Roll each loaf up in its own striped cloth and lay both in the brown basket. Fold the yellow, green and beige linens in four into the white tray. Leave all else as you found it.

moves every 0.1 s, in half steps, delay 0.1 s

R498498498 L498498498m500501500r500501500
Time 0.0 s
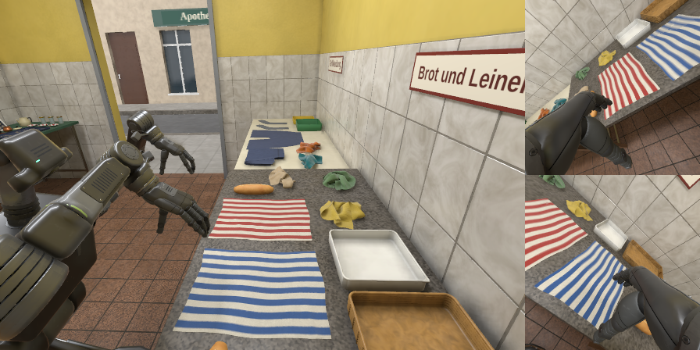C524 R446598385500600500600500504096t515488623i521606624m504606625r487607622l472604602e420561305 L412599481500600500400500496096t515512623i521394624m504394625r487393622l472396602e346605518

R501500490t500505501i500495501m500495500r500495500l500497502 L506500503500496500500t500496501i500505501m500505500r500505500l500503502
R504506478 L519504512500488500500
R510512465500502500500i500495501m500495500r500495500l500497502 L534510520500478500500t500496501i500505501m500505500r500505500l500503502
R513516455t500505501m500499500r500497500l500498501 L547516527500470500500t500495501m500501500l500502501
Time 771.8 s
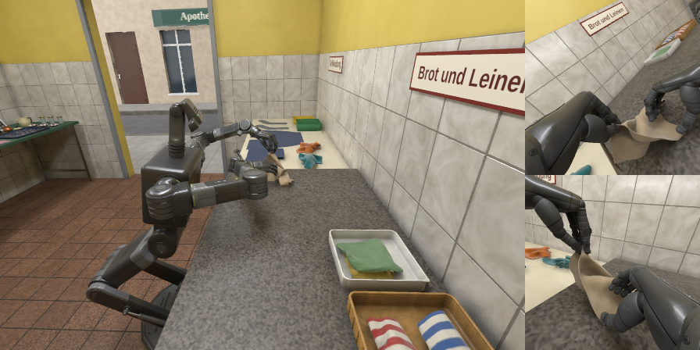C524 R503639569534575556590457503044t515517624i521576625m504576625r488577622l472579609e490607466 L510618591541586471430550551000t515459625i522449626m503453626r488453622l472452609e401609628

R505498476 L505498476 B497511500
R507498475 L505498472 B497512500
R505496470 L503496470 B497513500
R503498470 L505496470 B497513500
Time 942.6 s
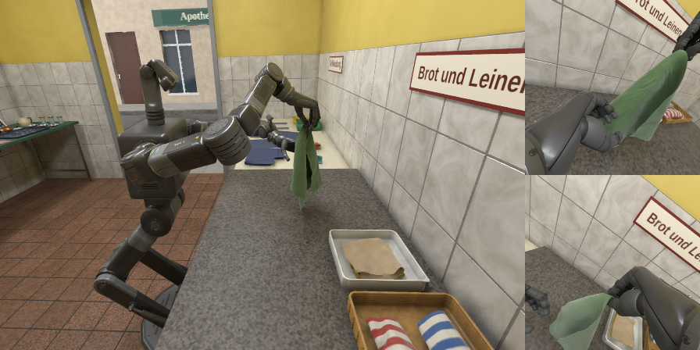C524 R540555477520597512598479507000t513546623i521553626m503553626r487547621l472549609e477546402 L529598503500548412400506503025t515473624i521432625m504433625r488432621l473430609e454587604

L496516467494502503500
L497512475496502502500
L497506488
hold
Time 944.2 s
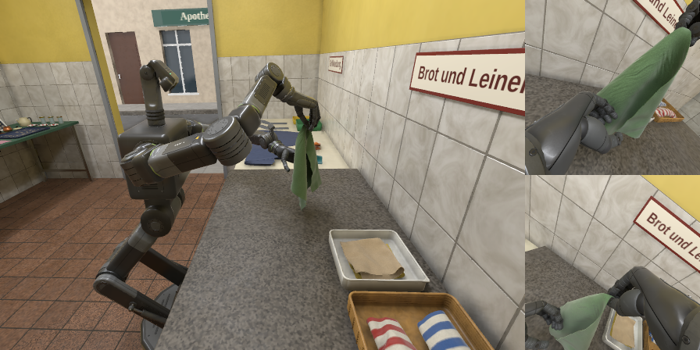C524 R540555477520597512598479507000t513546623i521553626m503553626r487547621l472549609e477546402 L528604491497544410400503505026t515474624i521433625m504433625r488432621l473430609e459593598

L497510470
L497508472
L497506475
L496504483
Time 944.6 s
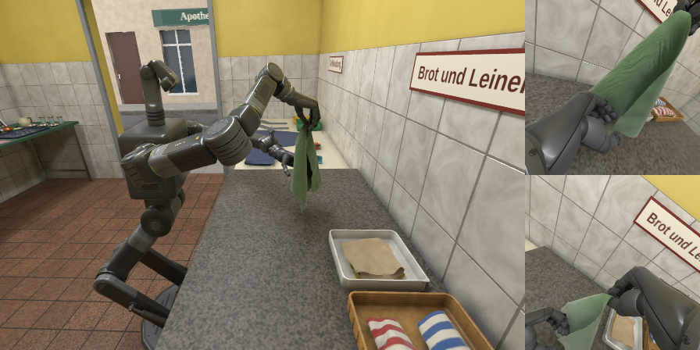C524 R540555477520597512598479507000t513546623i521553626m503553626r487547621l472549609e477546402 L528606485497544410400503505026t515474624i521433625m504433625r488432621l473430609e461597593

hold
hold
L498498500
hold
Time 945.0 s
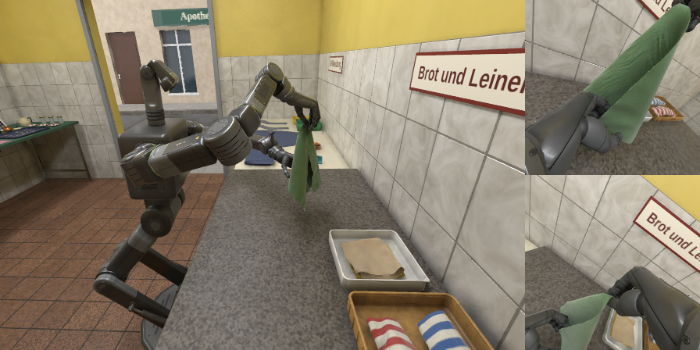C524 R539555477520597512598479507000t513546623i521553626m503553626r487547621l472549609e477546402 L528607484497544410400503504026t515474624i521433625m504433625r488432621l473430609e461598593

hold
hold
hold
Lt500495500i500505500m500505500r500504500l500505500
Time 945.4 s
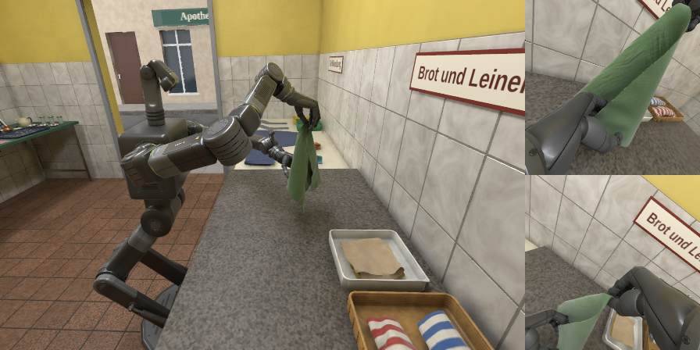C524 R540555477520597512598479507000t513546623i521553626m503553626r487547621l472549609e477546402 L528607484497544410400503504026t515474624i521433625m504433625r488432621l473430609e461598593

hold
Li500505500m500505500r500504500l500505500
Lt500496500i500506500m500505500r500504500l500505500
Lt500496500i500505500m500505500r500504500l500506500
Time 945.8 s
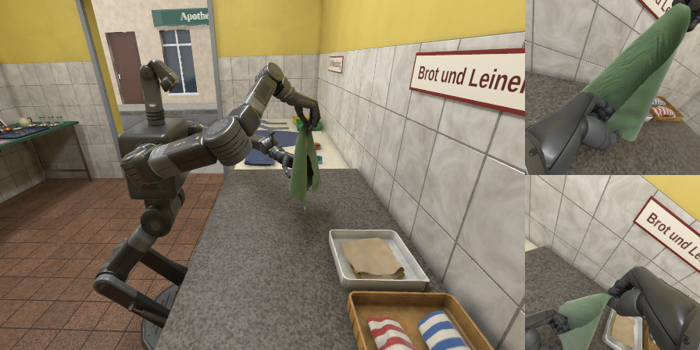C524 R540555477520597512598479507000t513546623i521553626m503553626r487547621l472549609e477546402 L528607484497544410400503504015t515469624i521439626m504439625r488437621l472436609e461598593

Lt500496500i500506500m500505500r500504500l500506500
Lt500496500i500506500m500505500r500504500l500506500
Lt500496500i500506500m500505500r500504500l500506500
Lt500496500i500506499m500505500r500504500l500506500
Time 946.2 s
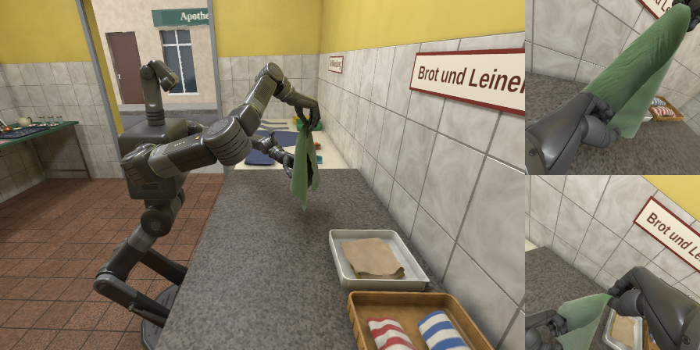C524 R540555477520597512598479507000t513546623i521553626m503553626r487547621l472549609e477546402 L528607484497544410400503504003t515464624i521446626m504446625r488442621l472444610e461598593

Lt500496500i500506499m500505500r500505500l500506500
Lt500495500i500505499m500505500r500505500l500505500
Lt500494500i500505499m500505500r500505500
Lt500492499r500505500
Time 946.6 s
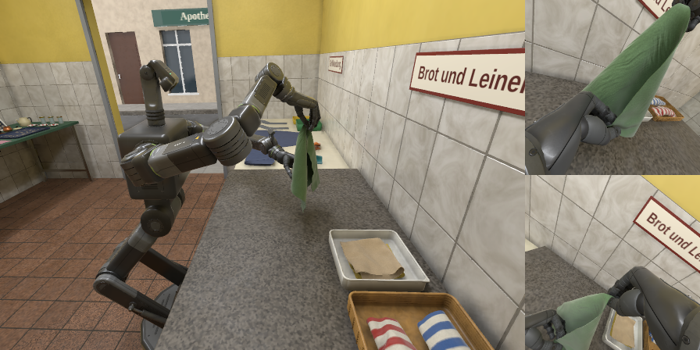C524 R540555477520597512598479507000t513546623i521553626m503553626r487547621l472549609e477546402 L528607484497544410400503504000t515462626i522449626m504451626r488448622l472450610e461598593

Lt500490497i499506498m500502499r500506500
Lt502477490i498514494m501506496
Lt504465483i497521490m501510494
Lt504463480i496522489m501510494
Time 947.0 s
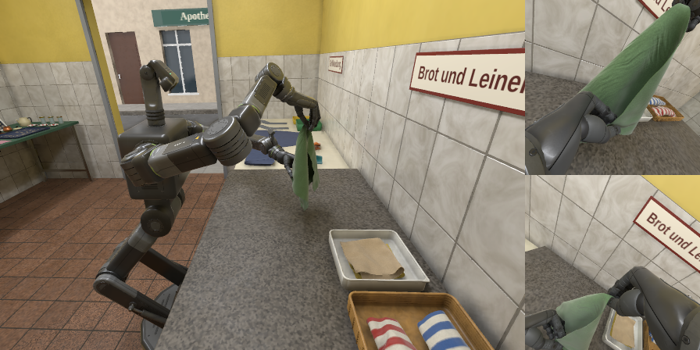C524 R540555477520597512598479507000t513546623i521553626m503553626r487547621l472549609e477546402 L528607484497544410400503504000t515459625i523450626m505452625r488453622l472451610e461598593

hold
hold
hold
hold
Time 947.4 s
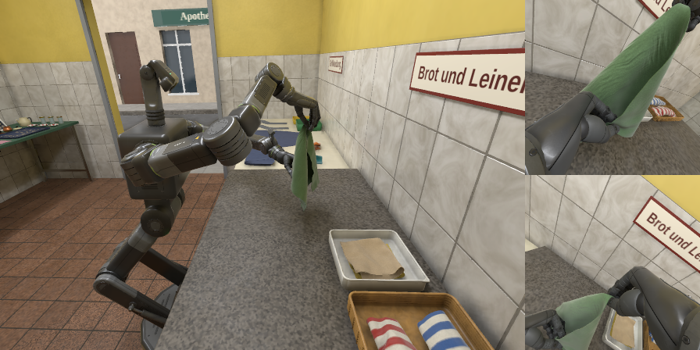C524 R540555477520597512598479507000t513546623i521553626m503553626r487547621l472549609e477546402 L528607484497544410400503505000t515457624i522450626m505452625r488454622l472451610e461598593

hold
hold
hold
hold
hold
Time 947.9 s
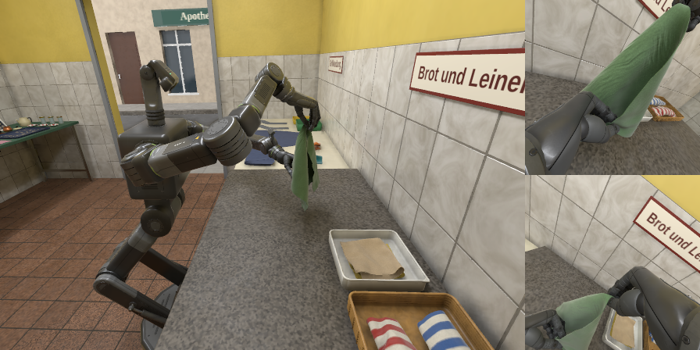C524 R540555477520597512598479507000t513546623i521553626m503553626r487547621l472549609e477546402 L528607484497544410400503505000t515457624i522450626m505452625r488454622l472451610e461597593

hold
hold
hold
R496496498 L495496508504498500500
R494494495500498498500 L494492515506498497500
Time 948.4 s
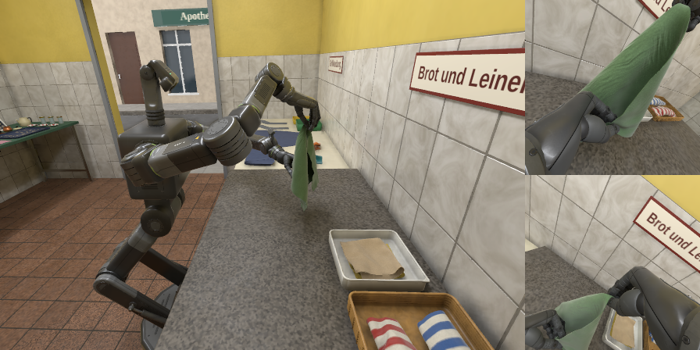C524 R540555477520597512598479507000t513546623i521553626m503553626r487547621l472549609e477546402 L528607484497544410400503504000t515457624i522450626m505452625r488454622l472451610e461597593

R491492493 L493486525511500493500
R489492493498496496500 L491484529513500493500e491470523
R489490493498496496500 L491482531515498494500
R491490491498496496500 L490480533515498492500
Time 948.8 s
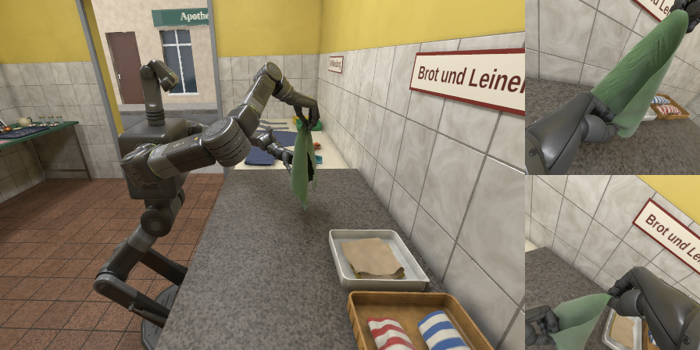C524 R538554475522597512597477509000t513546623i521553626m503553626r487547621l472549609e476546400 L527605490500551414400506504000t515457624i522450626m505452625r488454622l472451610e459592598

R491490491498496496500 L492478533515498492500
R491492491498496496500 L493476531515500492500
R491492493500496498500 L493474529515500492500t505467482
R491490491500496498500 L493474531515498494500
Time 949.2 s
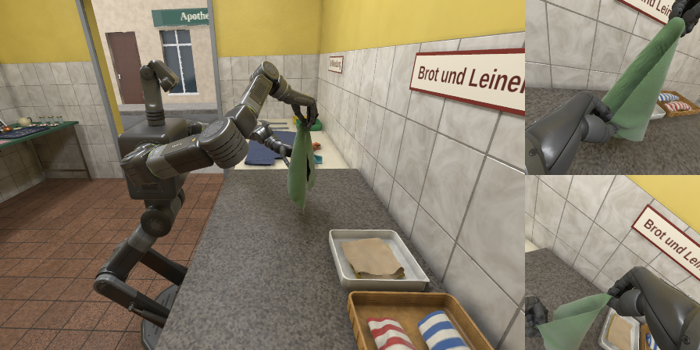C524 R537553474524596512596475512000t513546623i521553626m503553626r487547621l472549609e475546398 L526601497504561421401512504000t514457624i522450626m505452625r488454622l472451610e456587602

R489490491498496496500 L493470529515498494500
R489490491498496496500 L493468527515500492500
R491492491498496496500 L493468527515500492500
R491492491500496496500 L495466528515498492500
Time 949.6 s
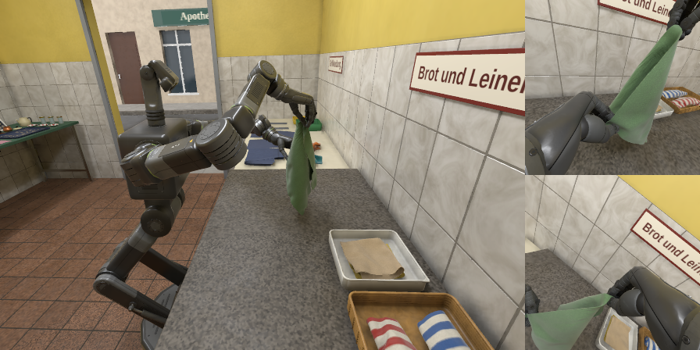C524 R535551472526596512595473515000t513547623i521553626m503553626r487547621l472549609e474546395 L525595504508569428402517505000t514457624i522450626m505452625r488454622l472451610e454581605

R491490491500496496500 L495464526515498492500
R491490491498496496500 L495464524515498494500e491468511
R489492493498496496500 L495462524515498494500
R489492491498496498500 L495460524515500492500
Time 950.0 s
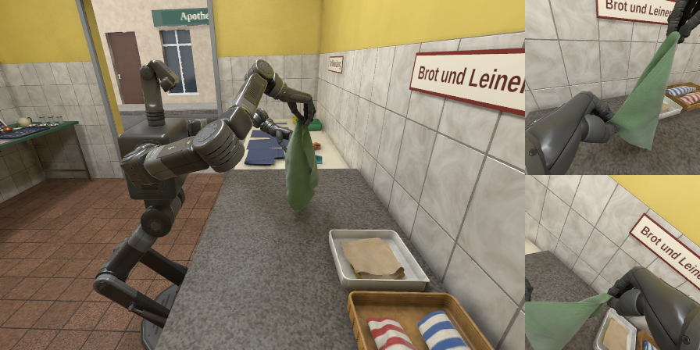C524 R534550471528595512594470518000t513547623i521553626m503553626r487547621l472549609e472546393 L524588510513575436403522505000t514456624i522450626m505452625r488454622l472451610e452575607

R491492491498496498500 L496460522515500492500
R491490491500496496500 L496458520515498492500
R491490491500496496500 L498456518517498492500
R489492491498496496500 L498454516517500494500
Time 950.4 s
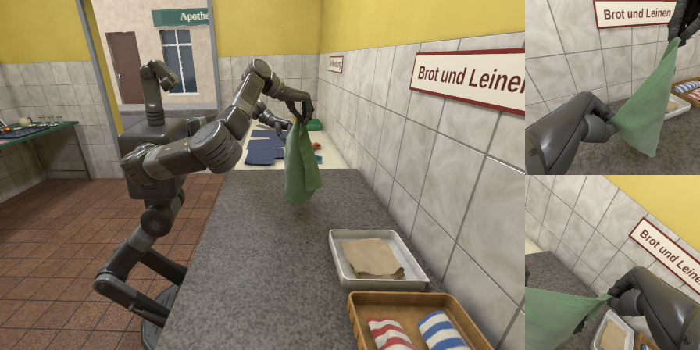C524 R533548469530594513592468521000t513547623i521552626m503553626r487547621l472549609e471546390 L524580515519581445404527507000t514456624i522450626m505452625r488454622l472451610e451570608

R489490491498496496500 L496454516515500494500
R491490491500496496500 L496452516515498492500
R491490493500496496500 L499452512515498492500
R491492491498496496500 L499450510515498492500
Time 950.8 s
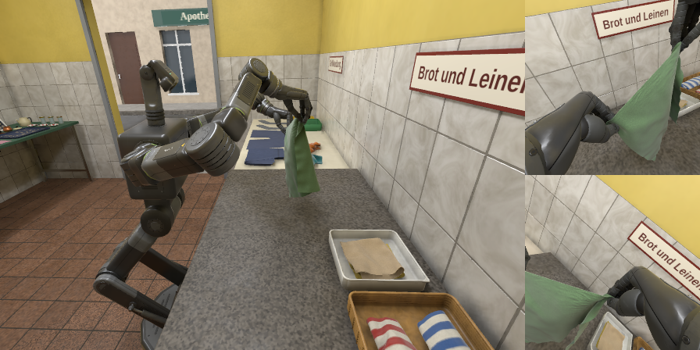C524 R531547467533594513591465523000t513547623i521552626m503553626r487547621l472549609e470547388 L524571519523586454405531510000t514456624i522450626m505452625r488454622l472451610e452564607

R491492489498496496500 L499448508515498492500e503464490
R491492491498496498500 L499448508515500492500
R489490491498496498500 L497448506515500492500
R489488491500496496500 L498446504515498492500
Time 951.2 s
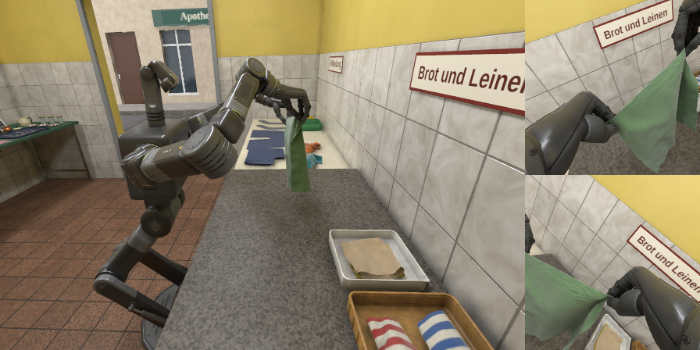C524 R530545466534593513589463527000t513547623i521552626m503553626r487547621l472549609e469547386 L525560521529589464407535513000t514456624i522450626m505452625r488454622l472451610e452557605

R489490493500496496500 L498448502515498494500
R491492491498496496500 L500448500515498494500
R491492493498496496500 L500450498513498491500
R493492493500496496500 L500454498513500493500
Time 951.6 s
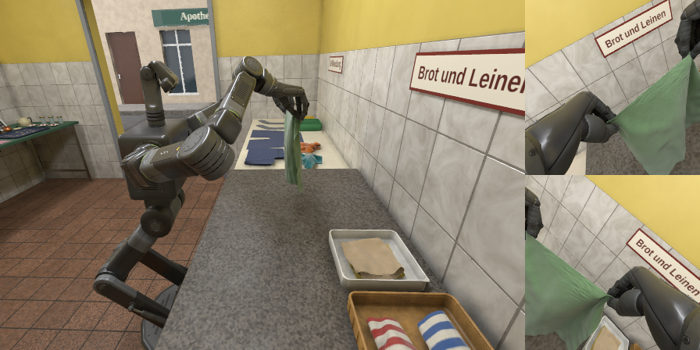C524 R528544464537592513587461529000t513547623i521552626m503553626r487547621l472549609e467548384 L525550522534591474409538515000t514456624i522450626m505452625r488454622l472451610e454551601

R492494495 L498464498511500495500
R494496495500498498500 L498474498506500497500
R496496498 L498486498
L498494500
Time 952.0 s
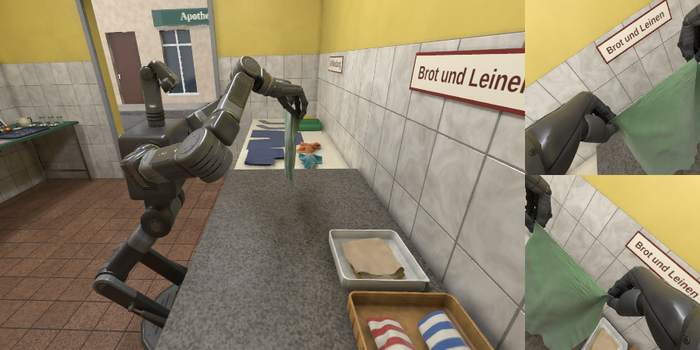C524 R527543463538591514586459531000t513547623i521552626m503553626r487547621l472549609e466548383 L525543522537591480410540518000t514456624i522450626m505452625r488454622l472451610e455547598

hold
L498498500500500498500
L496498500
hold
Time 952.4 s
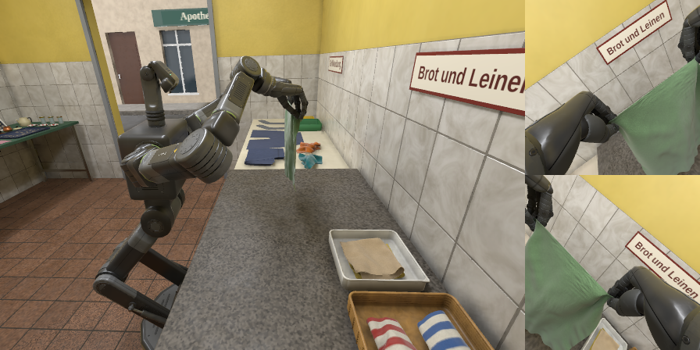C524 R527543463538591514586459531000t513547623i521552626m503553626r487547621l472549609e466548383 L526543522537591480410541518000t514456624i522450626m505452625r488454622l472451610e455548598

hold
hold
hold
hold
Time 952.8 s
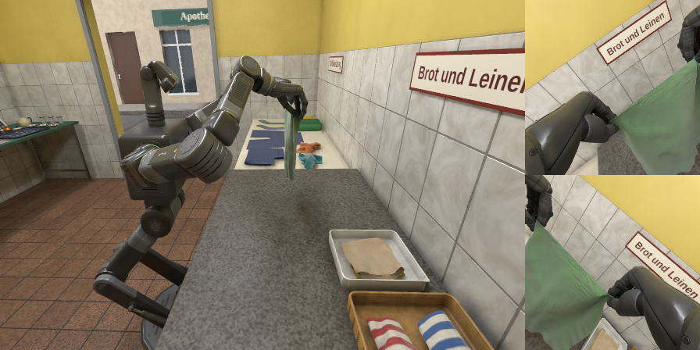C524 R527543463538591514586459531000t513547623i521552626m503553626r487547621l472549609e466548383 L525543522537591480410541518000t514456624i522450626m505452625r488454622l472451610e455548598

hold
hold
hold
hold
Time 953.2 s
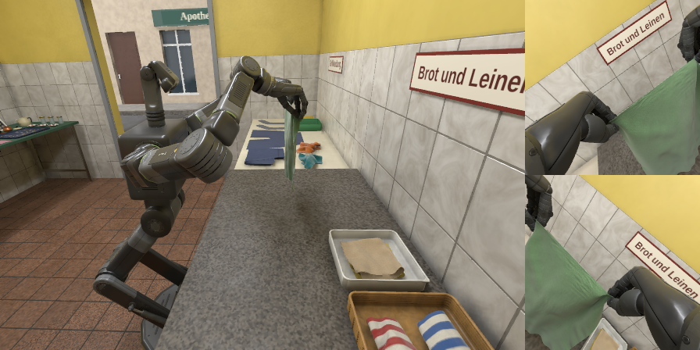C524 R527543463538591514586459531000t513547623i521552626m503553626r487547621l472549609e467548383 L525543522537591480410541518000t514456624i522450626m505452625r488454622l472451610e455548598

hold
hold
L498498500
hold
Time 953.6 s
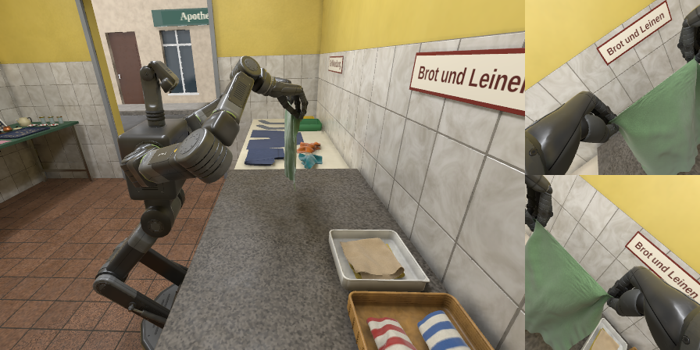C524 R527543463538591514586459531000t513547623i521552626m503553626r487547621l472549609e467548383 L525543522537591480410541518000t514456624i522450626m505452625r488454622l472451610e455548598

hold
hold
hold
hold
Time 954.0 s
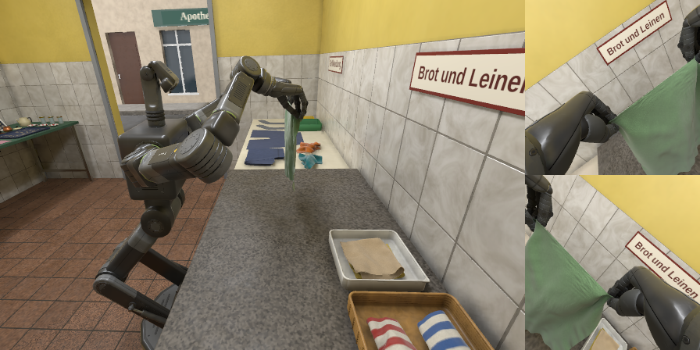C524 R527543463538591514586459531000t513547623i521552626m503553626r487547621l472549609e467548383 L526543522537591480410541518000t514456624i522450626m505452625r488454622l472451610e455548598

hold
hold
R498502500 L498502500
R498512500e506514501 L500512500e515526496
R500528500e510532501 L500528500e527554491
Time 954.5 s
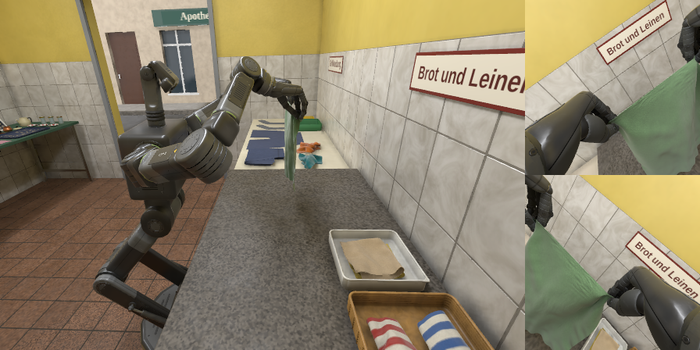C524 R527544463538591514586459531000t513547623i521552626m503553626r487547621l472549609e467549383 L526544522537591480410541518000t514456624i522450626m505452625r488454622l472451610e456550598

R502544500500500502500e514548502 L502544500500500502500e531572489
R502552498e514556502 L502552500e531578489
R500546500e514554502 L500546500e529572491
R498544500e514552502 L498544500e527568491
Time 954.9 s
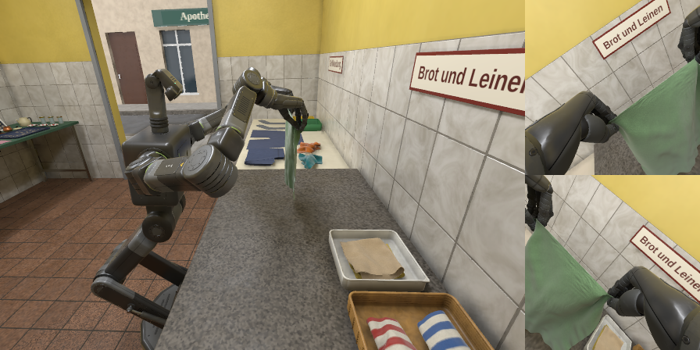C524 R528555463537592514587460531000t513547623i521552626m503553626r487547621l472549609e470560383 L527555522536591480410540518000t514456624i522450626m505452625r488454622l472451610e463566597

R496542500e516552502 L496542500e527566491
R496542500e516552502 L496544500e527564491
R498546500e518554500 L498546500e527566491
R498544500e518550500 L498542500e527562489
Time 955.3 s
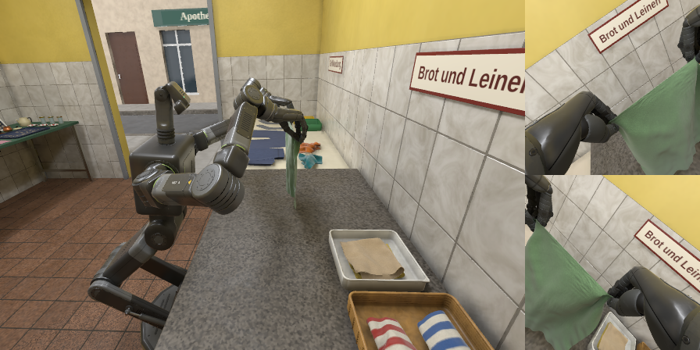C524 R528565463537592514586460531000t513547623i521552626m503553626r487547621l472549609e473572383 L526565522536591480410540518000t514456624i522450626m505452625r488454622l472451610e468580595

R496534500e516544502 L498536500e525554489
R494528499e516540502 L494530499e525550489
R494524499e518538504 L492526501e530548485
R494516499e515532506 L492514501e530540481
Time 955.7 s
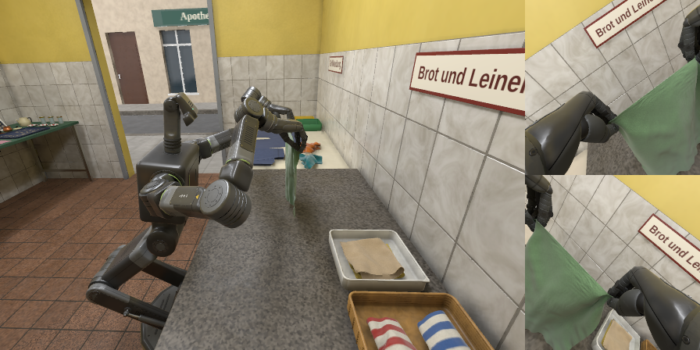C524 R528572463538592514586460531000t513547623i521552626m503553626r487547621l472549609e477581383 L526573522536591480410540518000t514456624i522450626m505452625r488454622l472451610e474592593

R492502499e510516505 L494502499502500498500e522524482
L494494499
R494494501500500498500
hold
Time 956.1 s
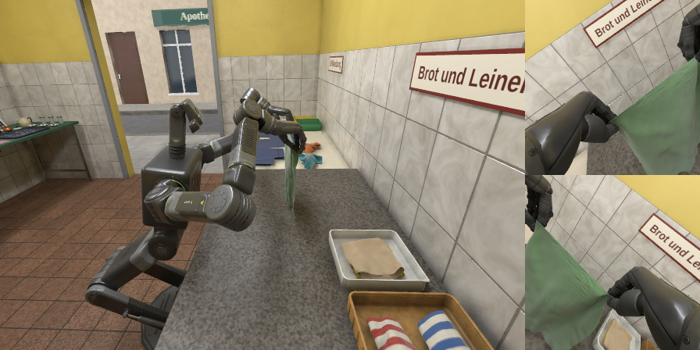C524 R527572463538591514586459531000t513547623i521552626m503553626r487547621l472549609e478582384 L525572522537591481410541518000t514456624i522450626m505452625r488454622l472451610e477594591

hold
hold
hold
hold
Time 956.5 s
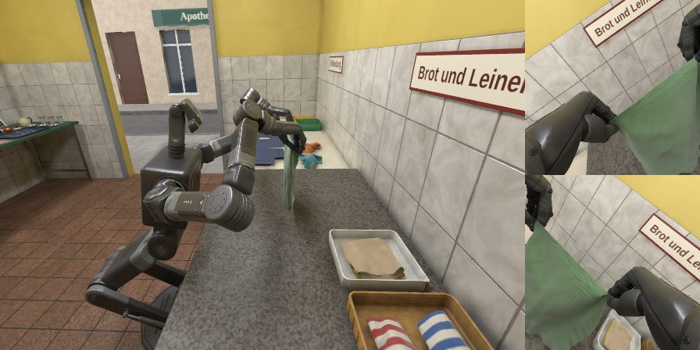C524 R527573463538591514586460531000t513547623i521552626m503553626r487547621l472549609e478583384 L526573522537591481410540518000t514456624i522450626m505452625r488454622l472451610e477595591

hold
hold
hold
hold
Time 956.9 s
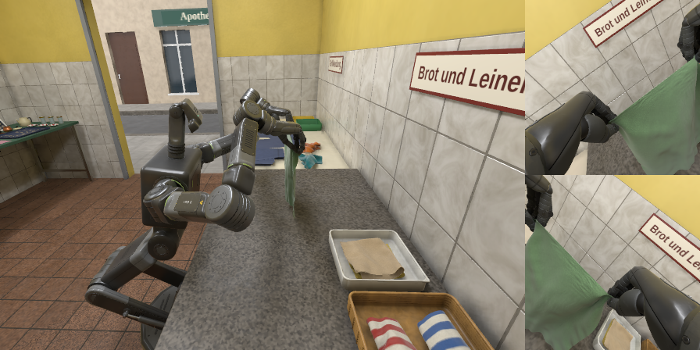C524 R527573463538591514586460531000t513547623i521552626m503553626r487547621l472549609e478583384 L525573522537591481410540518000t514456624i522450626m505452625r488454622l472451610e477594591

hold
hold
hold
hold
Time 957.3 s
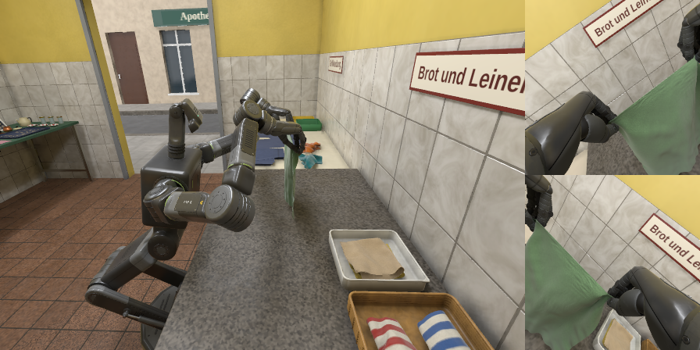C524 R527573463538591514586460531000t513547623i521552626m503553626r487547621l472549609e478583384 L525573522537591481410540518000t514456624i522450626m505452625r488454622l472451610e477594591

hold
hold
R498508500500498502500 L498506500500500502500
R500520500500498504500 L500514500500500504500
R502530500499498506500 L504522502501500506500
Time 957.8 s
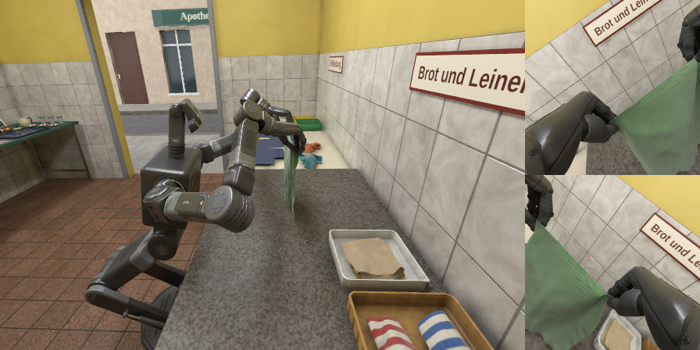C524 R527575463536592514587461531000t513547623i521552626m503553626r487547621l472549609e478584383 L526575522536591481410539518000t514456624i522450626m505452625r488454622l472451610e477595591

R506532503499496506500 L506526503501500506500
R510530503497496508500 L510524501503502508500
R516524502497498510500 L516522500503502508500
R524520501497500510500 L524520501503502510500
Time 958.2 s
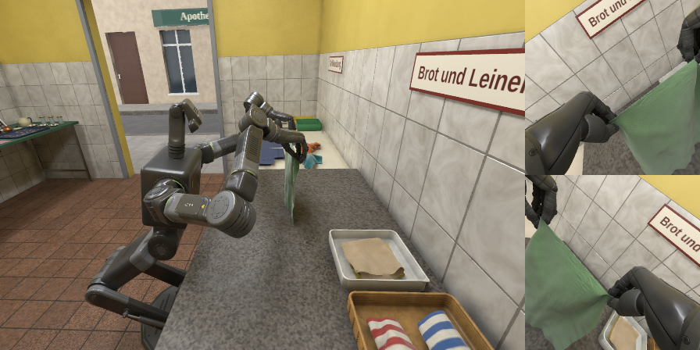C524 R530582463531594513588467534000t513547623i521552626m503553626r487547621l472549609e479587384 L528580522530594482408533519000t514456624i522450626m505452625r488454622l472451610e477598591

R532518502497500510500 L532518500503500510500
R538518502497500510500 L538518500503500510500
R538518500497500510500 L538518500503502510500
R534518502497500508500 L534518502501502508500
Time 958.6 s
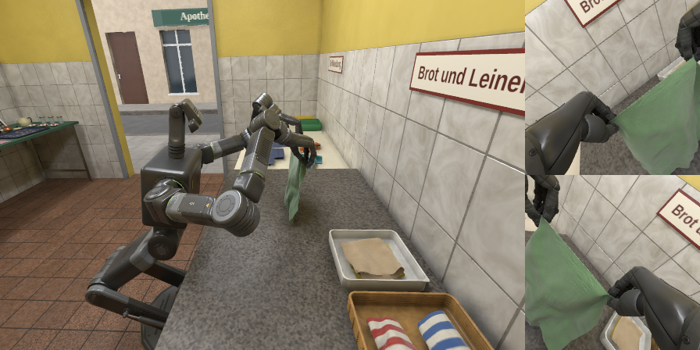C524 R537586464523597511590474534000t513547623i521552626m503553626r487547621l472549609e482588387 L536585522522596484405525521000t514455624i522450626m505452625r488454622l472451610e479599588

R532520502497500506500 L532520502501500506500
R530520501497500506500 L530522499502500504500
R530522501498500504500 L528522499502500504500
R528522501498500504500 L528522501502500504500
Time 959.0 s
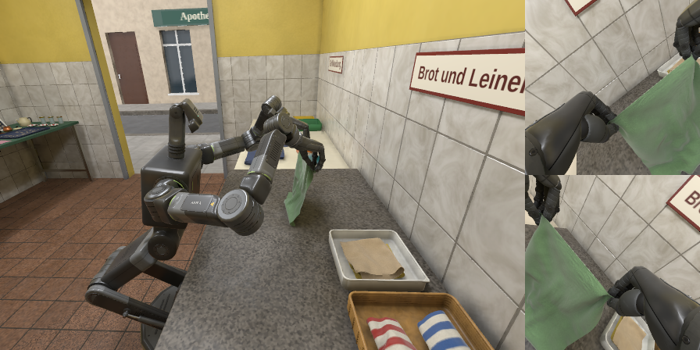C524 R545591464519598509591479535000t513547623i521552626m503553626r487547621l472549609e484589390 L543590523518597484405521521000t514455624i522449626m505451625r488454622l472451610e481601586

R528524501498500504500 L528522501502500504500
R528522501498500504500 L528524501502500504500
R528524499498500504500 L528524501502500504500
R528524501500500504500 L528524501502500504500
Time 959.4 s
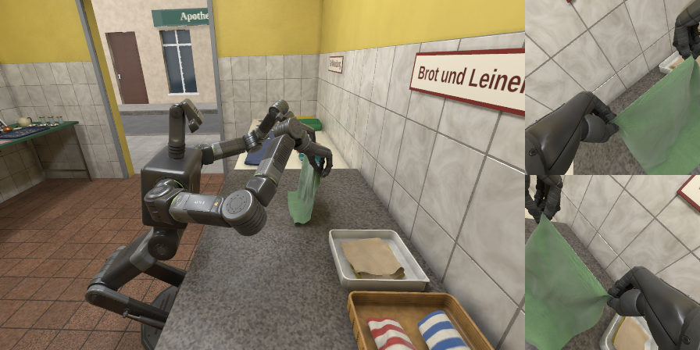C524 R551596464515599507592483535000t513547623i521552626m503553626r487547621l472549609e486591392 L549595523514598485404517522000t514455624i522449626m505451625r488454622l472451610e482602583

R528524501500500504500 L528522501502500504500
R528522501498500504500 L528522499502502504500
R528522501498500504500 L528522499502502504500
R528522501500500504500 L528524501502500504500
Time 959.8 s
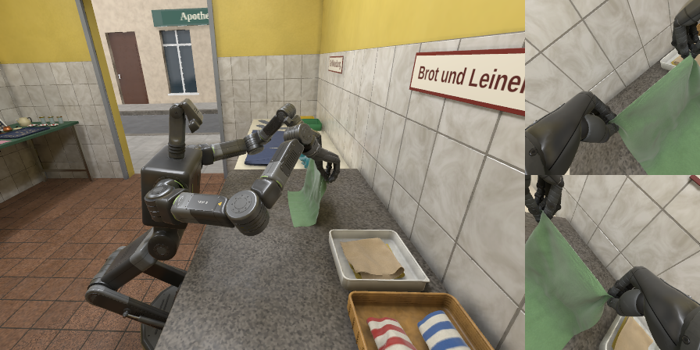C524 R557602464512599506593486535000t513547623i521552626m503553626r487547621l472549609e488593395 L556601523510599486404513523000t514455624i522449626m505451625r488454622l472451610e484604581

R528524501500500504500 L528524501
R528524501498500504500 L528522501502500502500
R528524501498500504500 L528522501502500504500
R528522501 L528522501
